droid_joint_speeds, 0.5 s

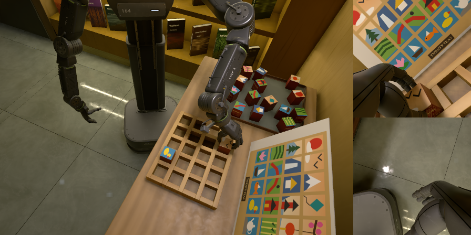R joints 5 32 -56 28 106 -33 11, 180 -332 549, -40 68 -61, 43 -45 -78, 81, tips 13 -10 103, 18 89 104, 3 90 105, -11 90 102, -24 88 86. L joints 86 27 -119 64 61 -70 112, 642 285 929, 0 0 -100, -49 -87 0, 39, tips 13 -12 105, 20 -64 105, 6 -64 105, -8 -36 47, -19 -35 43. Torso joints 816. Base. Camera 992 21 1608, -58 10 -81, 12 99 4

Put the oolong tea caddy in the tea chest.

[0.00, 0.00, 0.00, 0.00, 0.00, 0.00, 0.00, 0.00, 0.000, 0.000, 0.000, 0.000, 0.000, 0.000, 0.000, 0.000, 0.000, 0.000, 0.000, 0.000, 0.000, 0.000, 0.000, -0.05, -0.02, 0.00, -0.06, -0.02, 0.03, 0.00, 0.70, 0.002, -0.002, -0.002, 0.000, 0.000, 0.000, 0.000, 0.000, 0.000, 0.000, 0.000, 0.000, 0.000, 0.000, 0.000, 0.000, 0.000, 0.000, 0.000]
